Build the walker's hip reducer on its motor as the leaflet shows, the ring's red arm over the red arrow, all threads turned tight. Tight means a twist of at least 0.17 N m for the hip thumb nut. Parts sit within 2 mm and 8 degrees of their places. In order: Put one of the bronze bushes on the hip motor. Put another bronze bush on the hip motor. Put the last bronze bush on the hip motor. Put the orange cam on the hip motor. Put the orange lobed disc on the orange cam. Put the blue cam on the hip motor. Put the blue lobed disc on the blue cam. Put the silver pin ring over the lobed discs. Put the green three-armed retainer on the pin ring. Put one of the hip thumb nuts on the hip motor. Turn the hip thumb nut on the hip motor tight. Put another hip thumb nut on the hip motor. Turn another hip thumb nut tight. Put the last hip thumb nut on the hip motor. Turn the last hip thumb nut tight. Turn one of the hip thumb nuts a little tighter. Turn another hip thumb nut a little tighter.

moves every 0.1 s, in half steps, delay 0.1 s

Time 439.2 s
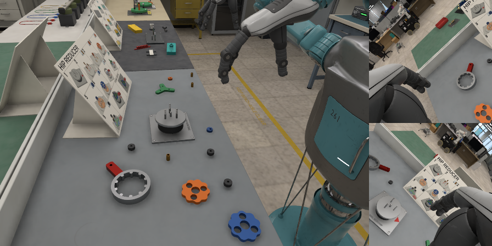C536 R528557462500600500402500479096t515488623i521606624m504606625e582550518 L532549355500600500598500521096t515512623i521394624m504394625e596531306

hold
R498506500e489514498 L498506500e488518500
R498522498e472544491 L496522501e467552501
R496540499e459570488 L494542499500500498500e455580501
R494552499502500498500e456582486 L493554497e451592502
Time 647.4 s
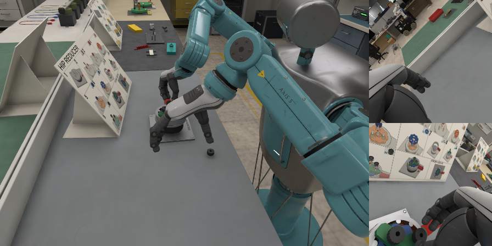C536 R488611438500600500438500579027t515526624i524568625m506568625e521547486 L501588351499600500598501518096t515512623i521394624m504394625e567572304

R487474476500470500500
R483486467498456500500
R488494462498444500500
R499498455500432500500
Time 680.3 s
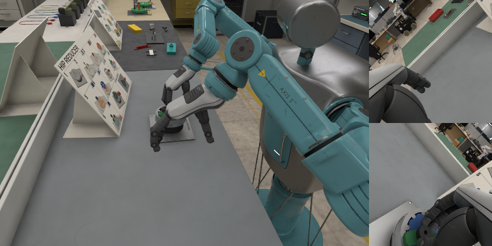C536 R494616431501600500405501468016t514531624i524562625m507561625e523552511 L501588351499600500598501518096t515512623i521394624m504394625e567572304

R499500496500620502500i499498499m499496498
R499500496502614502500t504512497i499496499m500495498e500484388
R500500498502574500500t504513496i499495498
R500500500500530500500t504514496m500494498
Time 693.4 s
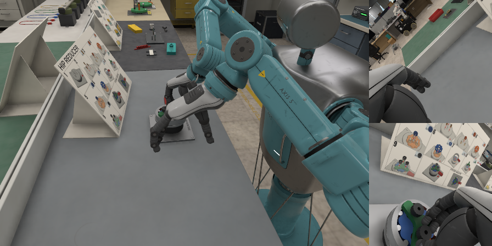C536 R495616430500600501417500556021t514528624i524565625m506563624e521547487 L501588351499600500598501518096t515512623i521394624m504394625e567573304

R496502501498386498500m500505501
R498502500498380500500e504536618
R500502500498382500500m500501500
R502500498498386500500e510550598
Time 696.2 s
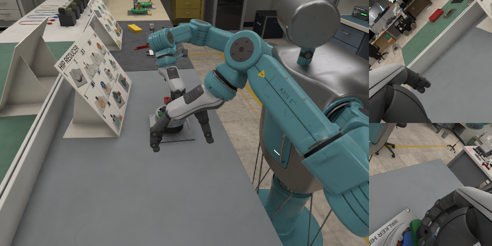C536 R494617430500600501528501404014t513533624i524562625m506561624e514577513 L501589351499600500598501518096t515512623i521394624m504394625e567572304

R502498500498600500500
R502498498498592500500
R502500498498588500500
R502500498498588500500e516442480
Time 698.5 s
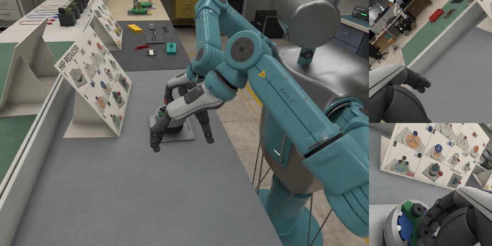C536 R495616430500600500421500561019t513530624i524565625m506563623e522546483 L501589351499600500598501518096t515512623i521394624m504394625e567572304

R498502502500494500500
R498502500500456498500i500499500m500506502e502498538
R496500499498412498500
R496502499498388498500m501507502e502516608
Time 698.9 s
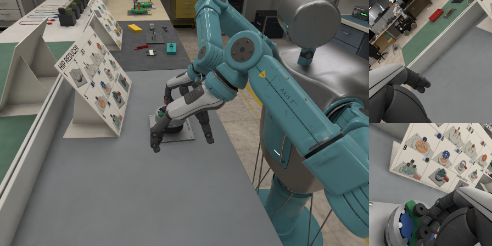C536 R495616430500600500406500534021t513529624i524565625m506565624e522546491 L501588351499600500598501518096t515512623i521394624m504394625e567573304

R500502500500382500500
R502500500498384500500i500501500m501500500
R502500498498386498500m501498500e507552603
R500504498498392500500
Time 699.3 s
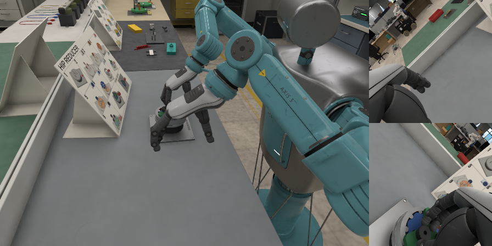C536 R495616430501600501412501453021t514529624i524565625m506564623e522555514 L501588351499600500598501518096t515512623i521394624m504394625e567572304

R500504498498402500500
R500502500498408498500m500502501
R498498500498408500500t500499500e482568520
R498498500498410500500t501499500i500501500e467596501
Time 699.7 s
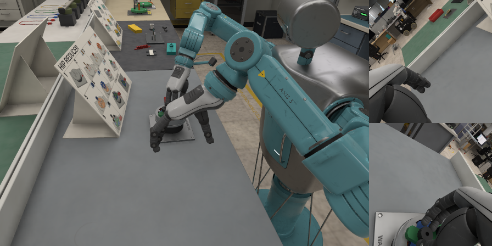C536 R495616430500600501456501410022t514529624i524565625m507566625e522563522 L501589351499600500598501518096t515512623i521394624m504394625e567572304

R498502500500404500500e458606476
R498504502500392500500
R500504500500414500500t500499500
R500500498500458500500t501499500i500501500
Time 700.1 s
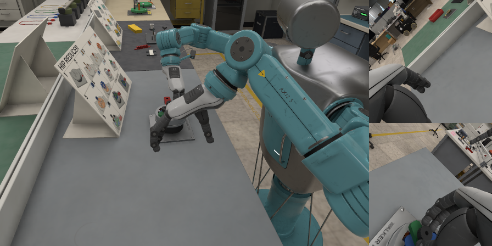C536 R494617430500600500531500405024t514527624i524566625m507566625e513583515 L501589351499600500598501518096t515512623i521394624m504394625e567572304

Rm500501500
hold
Ri500501501
hold
Rt500499500
R500502502t500505501i500495500m500495501
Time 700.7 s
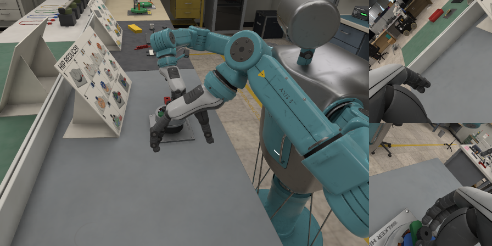C536 R495617430500600500536500407026t515527624i524567626m507567625e513583514 L501589351499600500598501518096t515512623i521394624m504394625e567572304

Rt500510501i500494500m500490501
Rt500507500i500494499m500495500
Rt500500499i500494499m500499499
Rt501511497i499495499m499494497
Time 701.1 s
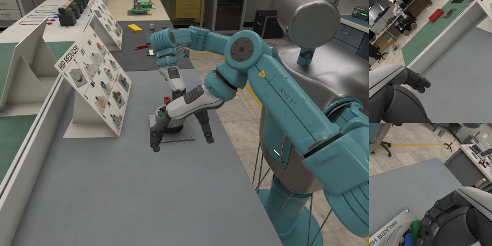C536 R495617430500600500536500407017t515530625i524562625m507563626e513583514 L501589351499600500598501518096t515512623i521394624m504394625e567572304

Rt503526490i498489496m499486494
Rt504532487i497487495m499484493
hold
R502498500500510500500
R502498498500526498500t504533485i497486494m499483492
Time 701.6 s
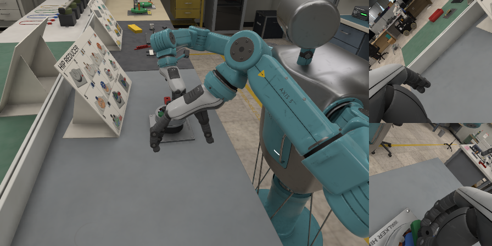C536 R495617431500600500535500406014t515532624i524560625m507561625e513584514 L501589351499600500598501518096t515512623i521394624m504394625e567572304

R500498498500536500500t505536483i497484494m499481491
R500498498500540500500t507540480i497483493m498480490
R500498498500540500500
R498498498498540500500t510539481
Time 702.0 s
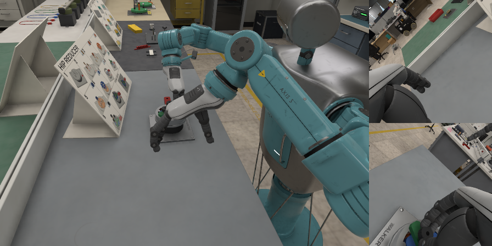C536 R495617431501600501510501400012t511533624i524559625m504561625e515582518 L501588351499600500598501518096t515512623i521394624m504394625e567572304

R500498498498540500500t511537482i497484493m503484492
R498498498500538500500t511536483m505486493
R498498498500532500500t511535484i497485494e507480507
R500498498500522500500t511534484i497486494
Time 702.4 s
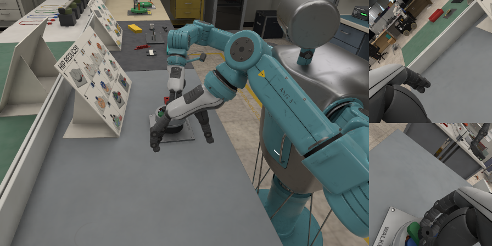C536 R495617430501600500480500402012t510533624i525559625m506560625e517579522 L501589351499600500598501518096t515512623i521394624m504394625e567573304

R500500498500516500500t511532486i496487495m500485493
R502500498500514500500t511530487i496487495m499486493
R504498497500514500500t511529488i497487495m498488494
R504500499500512500500t511528489i498487495
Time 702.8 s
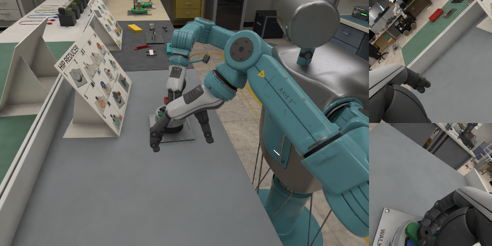C536 R494617430501600500469500405013t511532624i524560625m506560625e518577523 L501589351499600500598501518096t515512623i521394624m504394625e567573304

R502500498500518500500
R502500498500530500500
R502500498500538500500t511530488m500487494
R502498498500538500500t511531487i496486495m500486494
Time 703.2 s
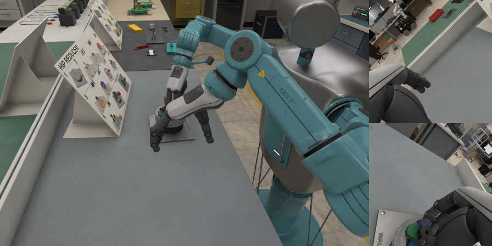C536 R495617430500600500454500411012t511533624i525560625m505560625e519576523 L501589351499600500598501518096t515512623i521394624m504394625e567573304

R502498498502538500500t513532486i496485494m501486493
R500500498502540500500e497478484
R500500498500540500500t514531486
R502500498500540500500
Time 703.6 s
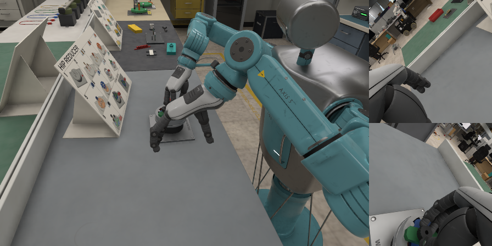C536 R495617430500600500429500430012t509533624i525559625m508561625e518572521 L501589351499600500598501518096t515512623i521394624m504394625e567573304

R500500498502530500500t516530487i496486494m498485493
R500500500500494500500
Rt520530487
hold
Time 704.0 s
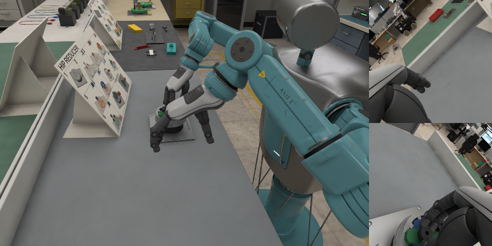C536 R495617430500600499426499433012t508534624i525559625m508562625e518571520 L501589351499600500598501518096t515512623i521394624m504394625e567573304

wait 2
Rt514523491i497490496m498488495
Rt505508498i499496499m499496499
Rt500499500i500501500m500501500
Rt500499500
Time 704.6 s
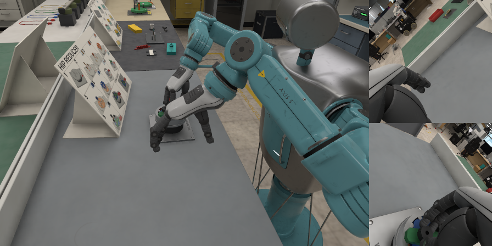C536 R495617430500600499426499432013t509532624i526559625m507562626e518572521 L501589351499600500598501518096t515512623i521394624m504394625e567573304

Rt501498500i500502500m500502500
Rt501498500i500502500m500503500
Rt502494500i500506500m500506500
Rt504495500i500507500m499507500
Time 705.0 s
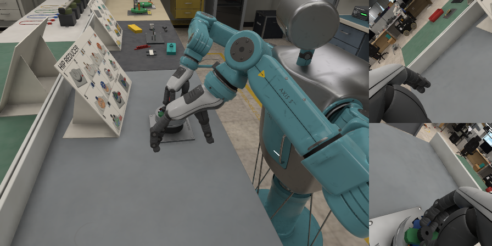C536 R495617430500600499426500433018t508530624i526562625m508563626e518572521 L501589351499600500598501518096t515512623i521394624m504394625e567573304

Rt505497500i498505500m499508500
Ri498501500
Rt503501500m499507500
Rm499507501
